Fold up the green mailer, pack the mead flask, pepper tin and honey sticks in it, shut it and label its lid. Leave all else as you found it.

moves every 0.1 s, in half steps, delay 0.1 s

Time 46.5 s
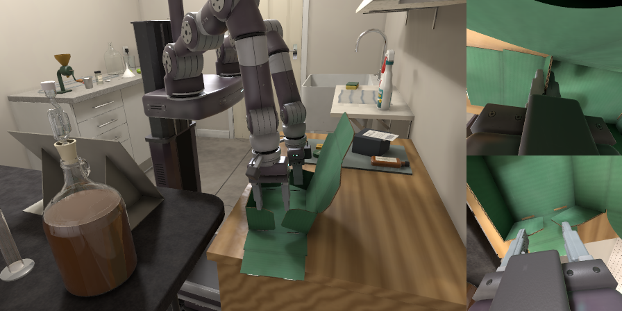C523 R522610417512599497595487473060e504486436 L550622469518598496480500402006e527508509

L489524509496502475500
L489524509496502478500
L490524507497500482500
L492522506497500487500
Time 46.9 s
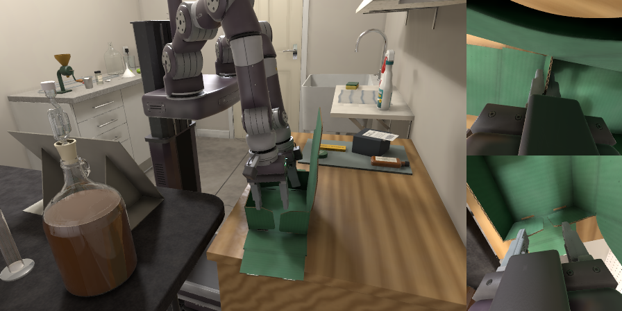C523 R522609417513599497595486473060e502486437 L549624469534594492479499402006e520510508

L495520506500502493500
L498516507500502497500
hold
hold
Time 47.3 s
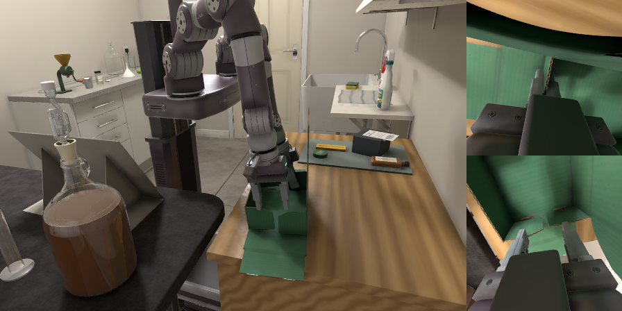C523 R522610417513599497595487473060e502486437 L548624469538592491479499402006e518511508

R498502501500498500500
R503506500502494509500
R507512500503490518500
R509514498503492518500
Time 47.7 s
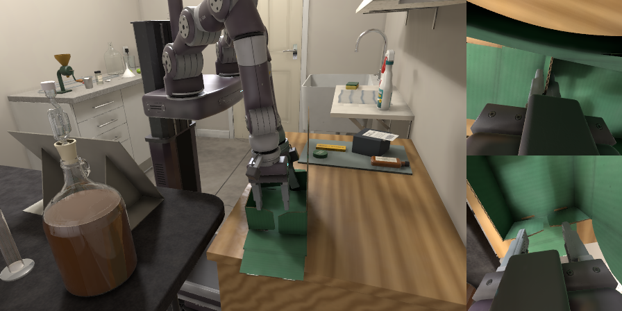C523 R523610417507600499597493477060e506487437 L548624469538592491479499402006e518511508

R506512498501498514500
R503512500
R501512502500500503500
hold
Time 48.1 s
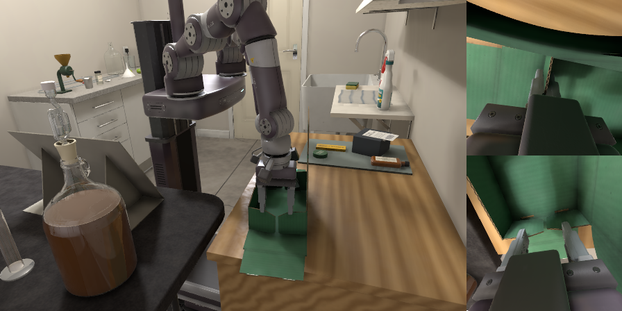C523 R525612416499600500597501478060e509490437 L548624469538592491479499402006e518511508

hold
L496516505500502500540
L496516505501502502540
L498510501500502500540
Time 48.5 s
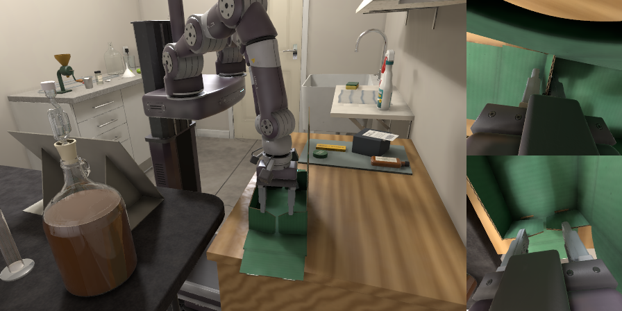C523 R525612416500600500597500478060e509490437 L548626470537593492479500402046e518513507

R495508504 L500498500499500498516
hold
hold
L497498502501500502500
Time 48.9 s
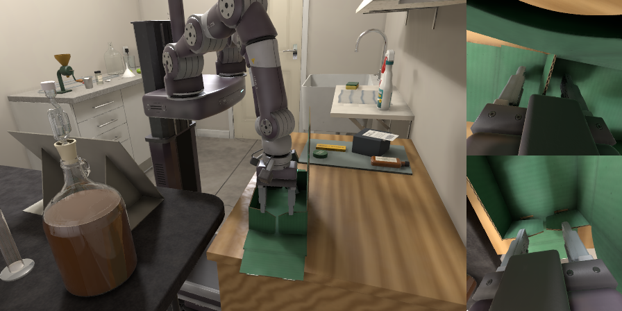C523 R525612416500600500597500478060e509490437 L548626470537592491479499402062e518513508

R495500504 L492500503502500506500
R495494504 L488502504503500513500
L485504507506502521500
R498496504 L480502507507502525500
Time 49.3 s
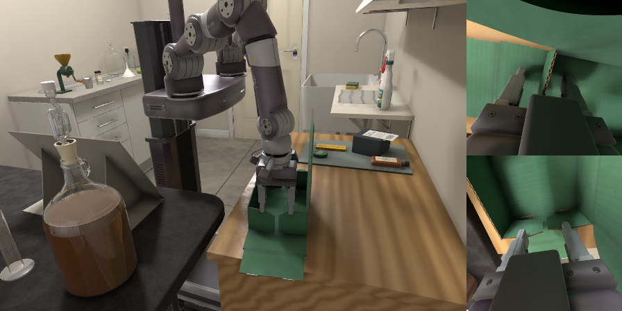C523 R524611416500600500597500478060e508489437 L546627470529596494478500402062e520512507

R498498504 L476504508506500528500
L476504508505500529500
L479504506504500525500
L482502506504500522500
